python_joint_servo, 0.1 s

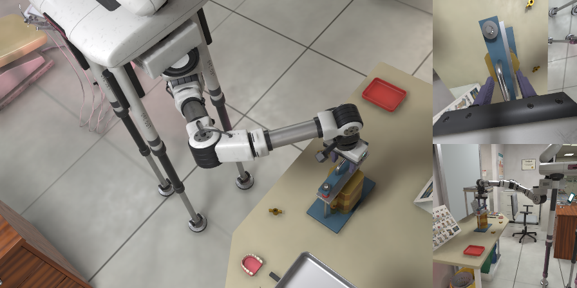R joints 31 108 -87 87 -72 94 -39, 774 139 1039, 0 0 -100, -99 -12 0, 48. Torso joints 637. Base. Camera 1197 -423 2298, -50 23 -84, 65 74 -18
arm.servo_j([0.537, 1.879, -1.519, 1.521, -1.265, 1.633, -0.685])
arm.gripper.move(0.048)
torso.move(0.637)
base.move(0.000, 0.000, 0.000)

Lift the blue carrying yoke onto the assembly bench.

arm.servo_j([0.541, 1.868, -1.529, 1.533, -1.275, 1.621, -0.680])
